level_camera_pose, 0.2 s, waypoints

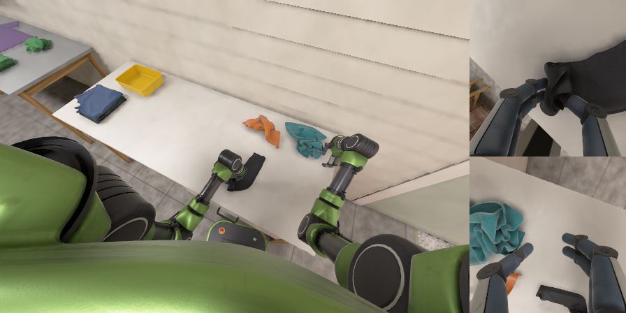R 458 699 370, 0 100 0, -8 0 -100, 45, tips 0 -32 145, 12 31 147, -12 31 147. L -28 801 291, -33 94 -4, 93 33 13, 6, tips 0 17 145, 12 -6 147, -12 -7 148. Base. Camera 1645, 0 88 48, 100 0 0
R614675343500600500492500400045t500500500i500500500m500500500 L493700323467594496593533513006t500500500i500500500m500500500 B500500500

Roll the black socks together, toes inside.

L495700323451587492586549514000t500488496i500510495m500512495
